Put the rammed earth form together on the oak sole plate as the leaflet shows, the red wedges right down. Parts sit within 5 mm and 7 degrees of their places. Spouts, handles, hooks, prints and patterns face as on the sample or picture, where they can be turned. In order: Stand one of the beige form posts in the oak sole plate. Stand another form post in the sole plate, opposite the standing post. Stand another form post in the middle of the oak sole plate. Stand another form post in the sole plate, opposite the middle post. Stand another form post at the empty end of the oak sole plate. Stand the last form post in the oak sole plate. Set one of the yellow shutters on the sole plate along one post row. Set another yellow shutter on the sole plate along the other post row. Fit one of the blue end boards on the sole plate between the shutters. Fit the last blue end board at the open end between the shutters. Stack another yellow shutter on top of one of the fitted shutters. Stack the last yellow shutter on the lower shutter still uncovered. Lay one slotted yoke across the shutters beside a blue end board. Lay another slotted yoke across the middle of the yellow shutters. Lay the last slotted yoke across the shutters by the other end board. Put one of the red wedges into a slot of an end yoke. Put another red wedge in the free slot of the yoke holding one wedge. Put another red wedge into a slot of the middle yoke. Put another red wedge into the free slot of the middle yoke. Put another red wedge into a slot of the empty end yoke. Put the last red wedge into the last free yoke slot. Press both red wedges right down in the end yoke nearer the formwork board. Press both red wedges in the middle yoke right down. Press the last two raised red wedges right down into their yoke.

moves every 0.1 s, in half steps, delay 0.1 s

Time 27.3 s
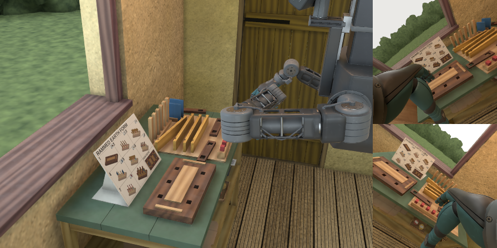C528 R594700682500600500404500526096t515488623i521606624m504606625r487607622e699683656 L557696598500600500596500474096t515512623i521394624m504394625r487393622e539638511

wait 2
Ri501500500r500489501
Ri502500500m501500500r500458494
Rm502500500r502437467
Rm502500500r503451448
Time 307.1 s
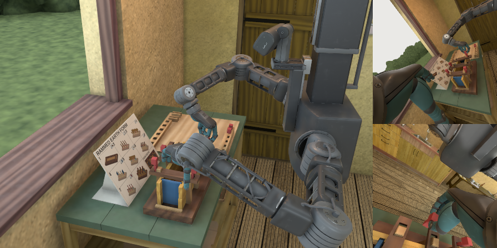C528 R520713611501600501594500466017t515530624i524562625m506563625r490543556e558652680 L495669491489597524540526412096t515512623i521394624m504394625r487393622e582661422

R480512439500480500500
R486512462
R495508485e490498486
R499502494502500501500
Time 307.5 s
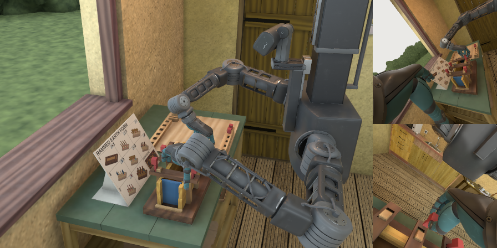C528 R518715604501600501596499472017t515530624i524562625m506563625r490543556e551653672 L495669491489597524540526412096t515512623i521394624m504394625r487393622e582661422

hold
R500500500500500500500
hold
hold
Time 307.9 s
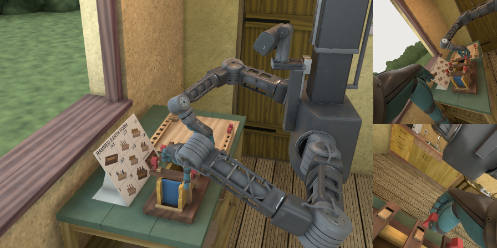C528 R518715604500600501596500472017t515530624i524562625m506563625r490543556e551653671 L495669491489597524540526412096t515512623i521394624m504394625r487393622e582661422

hold
R498514503501502503500
R497526508501504506500
R497528508
R496524502
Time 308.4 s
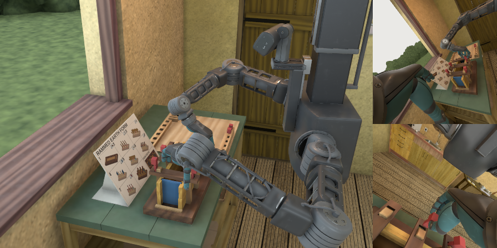C528 R517719605498600501596502471017t515530624i524562625m506563625r490543556e551655672 L495669491489597524540526412096t515512623i521394624m504394625r487393622e582661422

R497520501
R499516502
hold
R500502500
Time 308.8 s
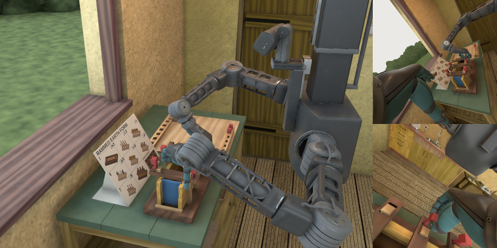C528 R517722605498600502596502471017t515530624i524562625m506563625r490543556e551656672 L495669491489597524540526412096t515512623i521394624m504394625r487393622e582661422

hold
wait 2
Rt501508498i499496499m500496499
Rt499500500i500499500m500499500
Rt500498500i500502500m500502500
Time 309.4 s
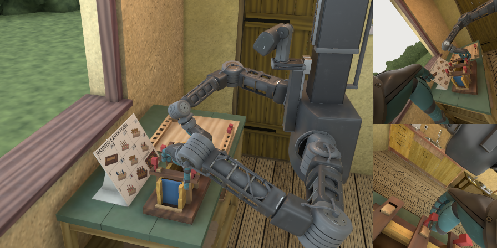C528 R517722605498600501596502471019t515529624i524563625m506563625r490543556e551656672 L495669491489597524540526412096t515512623i521394624m504394625r487393622e582661422

Rt500496500i500504500m500504500
Rt500494500i500507500m500507500r500499502
Rt500495500i500506500m500506500r500499505
Rr500499505
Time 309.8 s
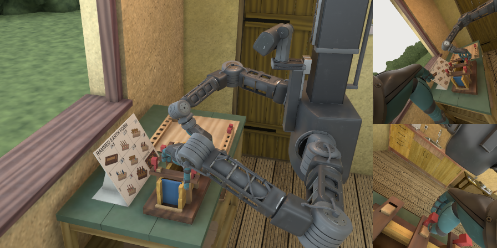C528 R517722605498600501596502471032t515523624i524570625m506570625r490542559e551656672 L495669491489597524540526412096t515512623i521394624m504394625r487393622e582661422

Rr500499506
R500488500r500499505
R500464500r500499504e503478499
R505454515500502500500
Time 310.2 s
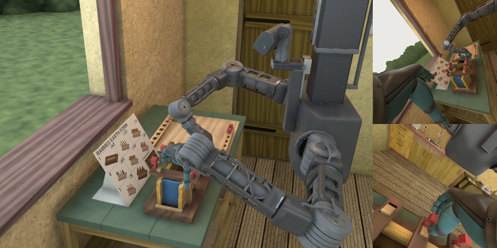C528 R517719605498600501596502470033t515523624i524570625m506571625r490540565e551654672 L495669491489597524540526412096t515512623i521394624m504394625r487393622e582661422

R513466542502506501500r500500501
R525484571500520500500
R533496593500540500500e583500582
R534504598500556500500
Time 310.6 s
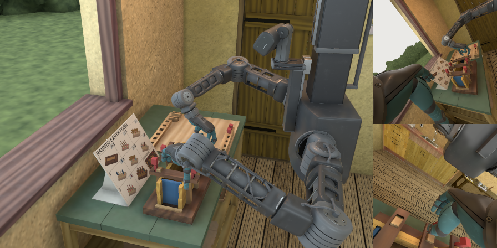C528 R522715621497600502587503451033t515523624i524570625m506571625r490540566e562653684 L495669491489596524540526412096t515512623i521394624m504394625r487393622e582661422

R533508593502562501500
R530510586499566502500
R529510583499568502500
R531512584500568500500
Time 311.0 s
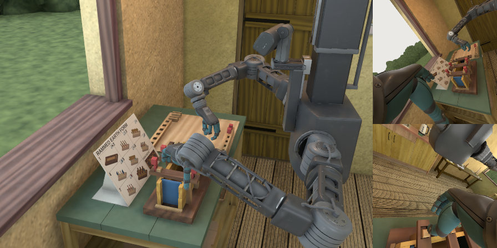C528 R528716639497600503554504416033t515523624i524570625m506571625r490540566e586657700 L495669491489596524540526412096t515512623i521394624m504394625r487393622e582661422

R529514583500566500500
R529514583499566502500
R529516583499566502500
R531516584499568502500
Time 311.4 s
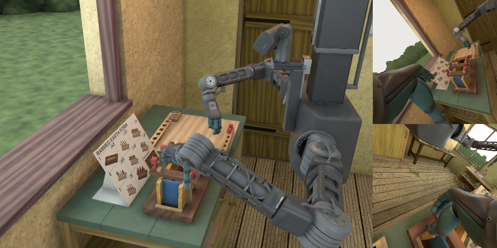C528 R534719655498600503514504401033t515523624i524570625m506571625r490540566e611664706 L495669491489596524540526412096t515512623i521394624m504394625r487393622e582661422

R529518583499568502500
R529518583499568502500e607534486
R529520583499566502500e598536480
R529520583499566502500e590532475
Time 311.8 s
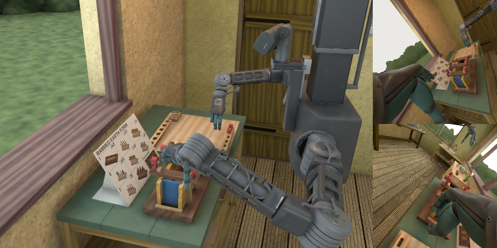C528 R540724674499600503459502409033t515523624i524570625m506571625r490540566e634671704 L495669491489597524540526412096t515512623i521394624m504394625r487393622e582661422

R529522583499566502500e588524471
R531522582500568504500e581518467
R531526582500568504500e572514466
R529528581499566502500e561510468
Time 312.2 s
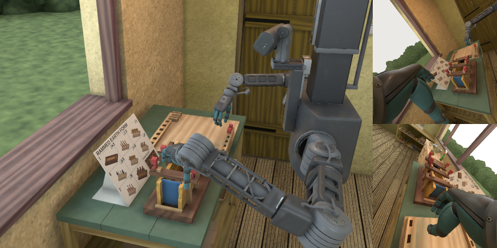C528 R546728690498600503424500435033t515523624i524570625m506571625r490540566e652675697 L495669491489597524540526412096t515512623i521394624m504394625r487393622e582661422

R529528581498566503500e554508468
R530530579498566503500e548506469
R528534578498566503500e538502474
R527538577498566503500e530498479
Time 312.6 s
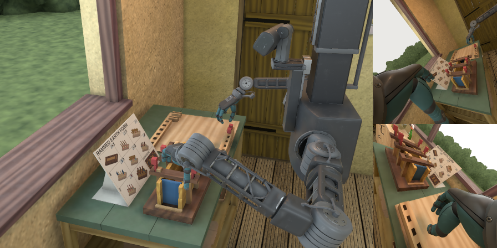C528 R552736709497600501401497484033t515523624i524570625m506571625r490540566e662676691 L495669491489597524540526412096t515512623i521394624m504394625r487393622e582661422

R528544578498566503500e523496484
R528552575496558502500e513496491
R524562566497544501500e500502500
R518558550500528500500e496508502
